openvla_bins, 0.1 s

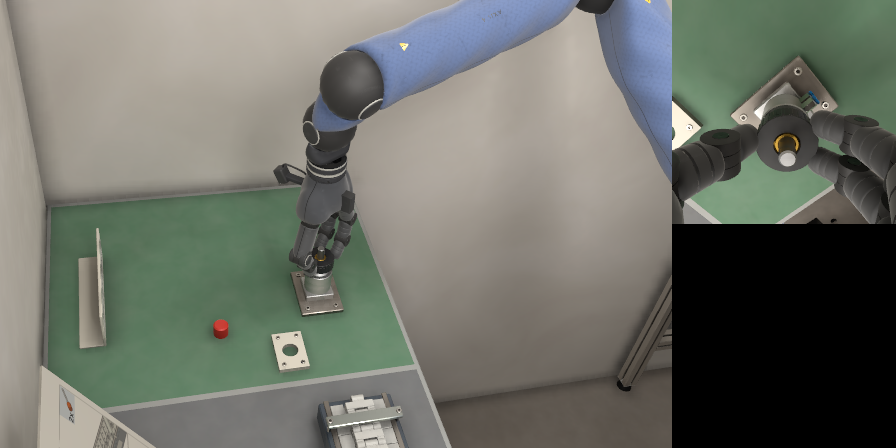R -27 52 1315, -7 73 68, 50 -56 66, 35, tips 0 -29 176, 15 28 177, -15 29 178. Base. Camera 1007, 9 -74 -66

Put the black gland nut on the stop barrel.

128 128 128 125 155 152 35 128 128 128 128 128 128 128 128 128 128 128 128
